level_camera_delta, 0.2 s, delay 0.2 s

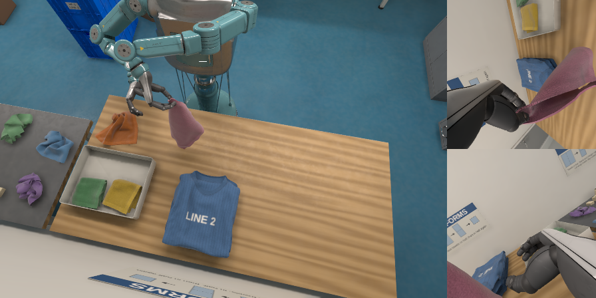R -371 961 583, 70 25 -67, -69 0 -72, 44, tips 15 18 124, 21 76 126, 4 76 125. L -195 765 494, 86 50 -6, 29 -39 88, 0, tips 16 -46 122, 21 -56 125, 3 -53 124. Base. Camera 1982, -1 93 37, 100 1 0

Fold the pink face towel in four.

R500500500500500500501t500500500i500500500m500500500 L500500500500500500500t504471483i499525488m501509495
